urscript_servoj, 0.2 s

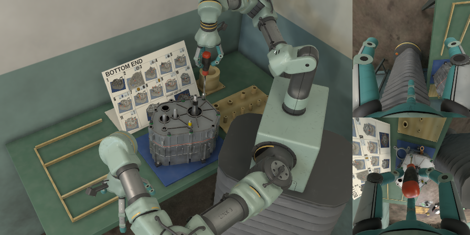R joints 118 57 -85 118 -113 136 70, 373 -276 372, 0 0 -100, -58 82 0, 37, tips 0 -26 146, 23 13 146, -23 13 146. L joints 117 67 -97 111 -120 128 -11, 409 369 312, 0 0 -100, 98 -19 0, 142, tips 0 82 146, 71 -41 147, -71 -41 147. Torso joints 352. Base. Camera 53 927 1295, 24 -67 -70, -94 -35 0
servoj([2.0617, 0.9870, -1.4919, 2.0601, -1.9806, 2.3709, 1.2218]) # right
rq_move(188) # right
set_thumb([0.000, -0.026, 0.146]) # right
set_index([0.023, 0.013, 0.146]) # right
set_middle([-0.023, 0.013, 0.146]) # right
servoj([2.0350, 1.1683, -1.6895, 1.9421, -2.0873, 2.2342, -0.1972]) # left
rq_move(0) # left
set_thumb([0.000, 0.082, 0.146]) # left
set_index([0.071, -0.041, 0.147]) # left
set_middle([-0.071, -0.041, 0.147]) # left
set_torso([0.352])
set_base([0.000, 0.000, 0.0000])

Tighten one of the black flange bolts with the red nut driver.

servoj([2.1225, 0.9891, -1.5735, 2.0601, -1.9260, 2.3027, 0.5233]) # right
rq_move(189) # right
set_thumb([0.000, -0.027, 0.146]) # right
set_thumb([0.000, 0.082, 0.147]) # left
set_base([0.000, 0.000, 0.0003])
